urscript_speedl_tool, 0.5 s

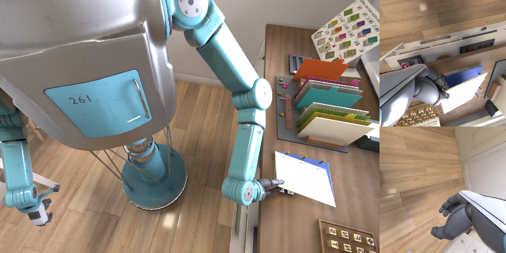R -623 845 121, -37 84 41, 7 46 -89, 40, tips 15 19 125, 21 74 125, 4 75 126. L 315 625 172, 96 6 26, 3 -99 13, 0, tips 14 -40 124, 24 -52 125, 4 -53 125. Base. Camera 1464, 0 84 55, 100 0 0

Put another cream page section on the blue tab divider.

speedl(in_tool([0.000, 0.000, 0.000, 0.00, 0.00, 0.00]), a=5) # right
rq_move(147) # right
set_thumb([0.000, 0.000, 0.000]) # right
set_index([0.000, 0.000, 0.000]) # right
set_middle([0.000, 0.000, 0.000]) # right
speedl(in_tool([0.024, 0.026, 0.075, -0.21, 0.06, -0.24]), a=5) # left
rq_move(255) # left
set_thumb([0.000, 0.000, 0.000]) # left
set_index([0.000, 0.000, 0.000]) # left
set_middle([0.000, 0.000, 0.000]) # left
set_base([0.000, 0.000, 0.000])
